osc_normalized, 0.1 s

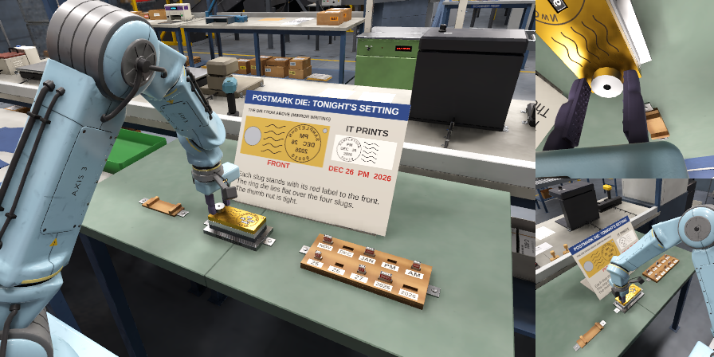R 515 -1 66, -1 0 -100, -98 20 1, 34. Base. Camera -10 -473 542, 74 45 -51, 49 -87 -6

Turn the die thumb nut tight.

[0.002, -0.019, 0.001, -0.003, 0.000, 0.323, 0.05, 0.000, 0.000, 0.000]
